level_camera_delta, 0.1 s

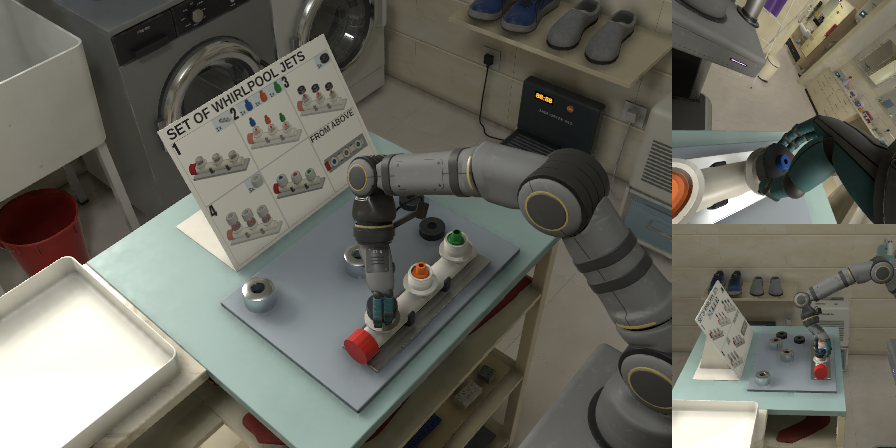R 21 905 721, 0 100 0, -4 0 -100, 44, tips 12 7 104, 18 63 105, 4 65 105. Base. Camera 1849, -4 70 71, 100 6 0

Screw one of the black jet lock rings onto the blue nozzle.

R497501500499573500485t501516499i499491499m500494500
